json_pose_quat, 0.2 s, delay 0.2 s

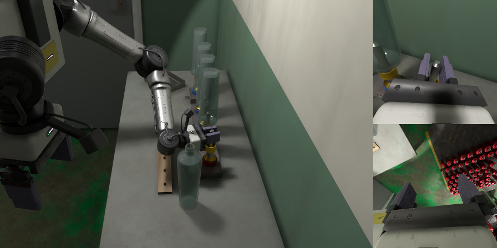R 363 -478 540, 0 0 -100, 0 -100 0, 94. L 590 167 161, 89 45 0, 45 -89 0, 23. Base. Camera 627 -824 915, -11 80 -59, 99 15 2
{"right": {"position": [0.363, -0.478, 0.540], "rotation": [0.001, 1.000, 0.001, 0.000], "gripper": 0.094}, "left": {"position": [0.590, 0.167, 0.161], "rotation": [0.164, -0.688, -0.161, -0.688], "gripper": 0.023}, "base": [0.000, 0.000, 0.000]}

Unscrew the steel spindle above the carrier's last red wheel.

{"left": {"position": [0.587, 0.173, 0.161], "rotation": [0.158, -0.690, -0.155, -0.689]}}
